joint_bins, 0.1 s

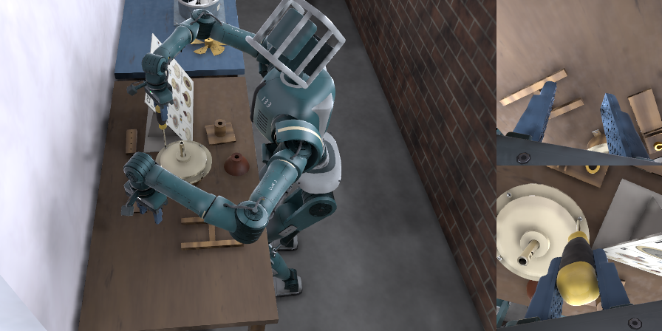R joints 105 18 -91 85 -76 94 -149, 472 -35 266, 0 1 -100, 59 -80 0, 29. L joints 111 66 -96 92 -80 103 81, 455 391 281, 0 -1 -100, 82 -58 1, 46. Torso joints 349. Base. Camera 221 1126 1371, -3 -64 -76, -100 1 3

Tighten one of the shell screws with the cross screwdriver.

127 128 128 129 127 127 128 0 128 128 128 128 128 128 128 106 128 128 128 128
